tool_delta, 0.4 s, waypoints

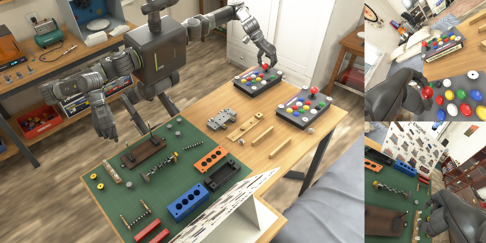R -339 741 697, 0 100 0, 37 0 -93, 19, tips 14 23 124, 15 71 126, 6 43 74, -10 41 66, -22 39 60. L 358 818 1199, 0 100 0, -85 0 53, 28, tips 15 -25 124, 24 -68 125, 6 -68 125, -10 -43 56, -22 -41 51. Base. Camera 1735, -7 70 71, 99 10 0

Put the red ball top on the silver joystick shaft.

R500500500500500500499t500501500i500499501m500500500r500500499l500501500 L460502501500500478485t501486496i499508498m500507497r500501500l501501501 B500500500
